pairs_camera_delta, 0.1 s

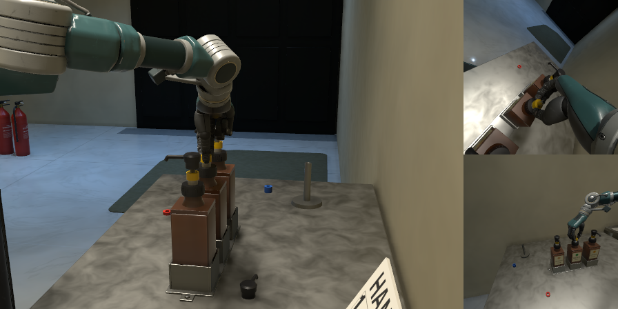R -52 -1 1057, -1 97 25, -4 -26 97, 16, tips 15 32 124, 24 63 126, 6 62 126, -10 43 56, -22 42 51. Base. Camera 506, 0 -96 -27

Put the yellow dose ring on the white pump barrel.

position x=+0 y=+0 z=+0 rotation rx=+0.0 ry=+0.0 rz=-0.1 grip=+1 thumb thumb_x=+0 thumb_y=-1 thumb_z=+0 index index_x=+0 index_y=+1 index_z=+0 middle middle_x=+0 middle_y=+1 middle_z=+0 ring ring_x=+0 ring_y=-1 ring_z=+0 little little_x=+1 little_y=+0 little_z=+0 | base forward=+0 left=+0 turn_left=+0.0
